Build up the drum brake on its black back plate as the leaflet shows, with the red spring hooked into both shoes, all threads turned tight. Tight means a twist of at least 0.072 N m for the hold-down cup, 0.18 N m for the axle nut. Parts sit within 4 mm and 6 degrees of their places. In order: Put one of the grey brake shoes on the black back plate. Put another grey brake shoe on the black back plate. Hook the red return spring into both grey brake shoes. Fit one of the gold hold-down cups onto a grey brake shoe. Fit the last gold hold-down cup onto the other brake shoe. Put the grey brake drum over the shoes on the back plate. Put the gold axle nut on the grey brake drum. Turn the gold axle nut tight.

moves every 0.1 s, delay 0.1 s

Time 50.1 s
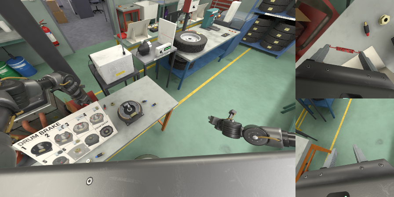C554 R619667325524577560593500462050e655575260 L381673358500600500597500476093e376572306

L555491516500483500500
L557491511500483500500e526499516
L557492506500482500500e524499514
L559491502500482500500
L558492496500482500500
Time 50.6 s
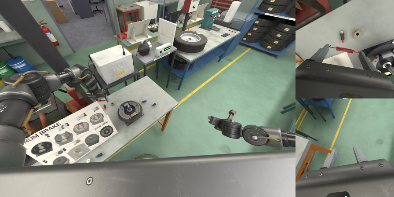C554 R619667325524577560593500462050e655576260 L412669366500600500599500510093e392573317

L557492493500482500500
L557495492500482500500
L558497493500483500500e532500513
L557502492500483500500e534501512
L556508492500483499500
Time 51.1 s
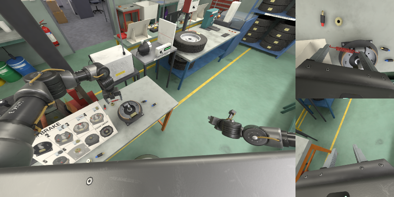C554 R619667325524576560593500462050e655575260 L438667363499600500593500537093e402575321

L542516493500485500500
L529521496500488500500
L514522498500491500500
L505519499500493499500
L500512500
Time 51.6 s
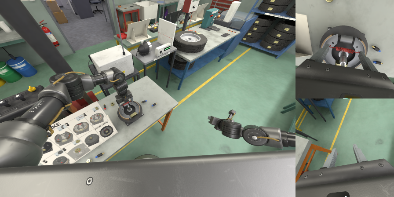C554 R619667325524577560593500462050e655576260 L458675360500600499581501559093e417582323

L500507500500498500500
hold
hold
hold
hold
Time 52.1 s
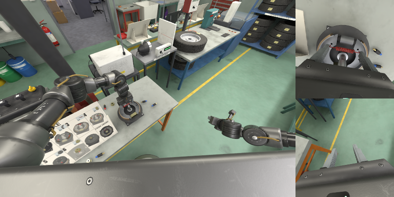C554 R619667325524577560593500462050e655576260 L458678360500600499579501562093e418584323

L500500500
L500502500
L500505500
L500506500
L500506500
L500506499
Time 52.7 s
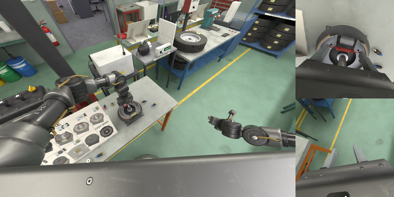C554 R619667325524577560593500462050e655576260 L458680360500600499579501562093e419585323

L499506499
L500506500
L500505500
hold
hold
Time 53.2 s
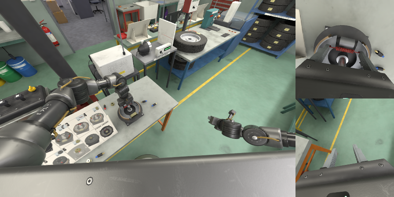C554 R619667325524577560593500462050e655576260 L458683360500600500579500562093e420586322

L500501500500501500510
L499501500500501500506
hold
L500501500
hold
